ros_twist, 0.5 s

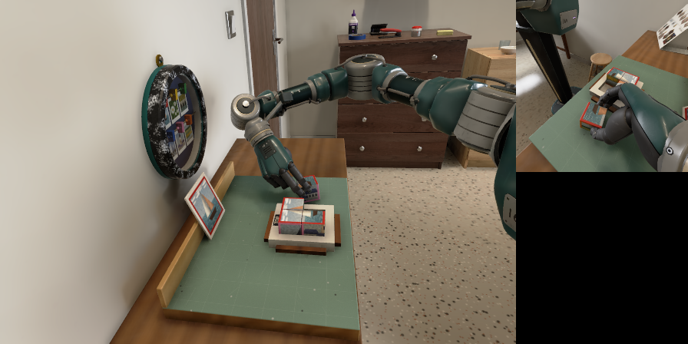R 369 -332 71, -53 -1 -85, 0 100 -1, 40, tips 15 16 124, 24 71 125, 6 71 125, -10 43 56, -22 42 51. Camera 498 345 478, -4 -88 -47, -99 8 -8

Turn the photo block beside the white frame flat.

twist: {linear: {x: 0.001, y: 0.000, z: -0.002}, angular: {x: 0.00, y: 0.00, z: 0.00}}
gripper: {position: 0.044}
thumb: {thumb_x: -0.003, thumb_y: -0.033, thumb_z: 0.005}
index: {index_x: 0.001, index_y: 0.017, index_z: 0.002}
middle: {middle_x: 0.001, middle_y: 0.020, middle_z: 0.005}
ring: {ring_x: 0.000, ring_y: 0.000, ring_z: 0.000}
little: {little_x: 0.000, little_y: 0.000, little_z: 0.000}
